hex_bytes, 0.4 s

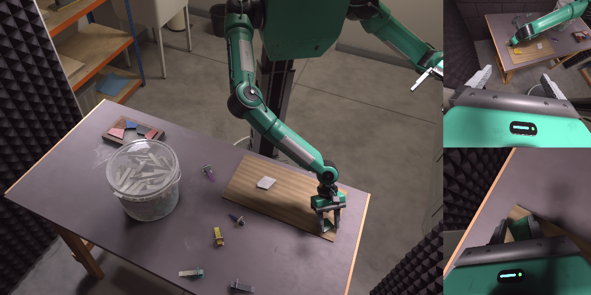R 389 1117 591, 13 83 -54, -98 1 -22, 47. L 700 763 878, -65 62 -44, -59 -5 80, 110. Base. Camera 1149, 0 76 65, 100 0 0

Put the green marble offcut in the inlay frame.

7F87F97FE7FB7F97FC9F1800800800800800800000800800800
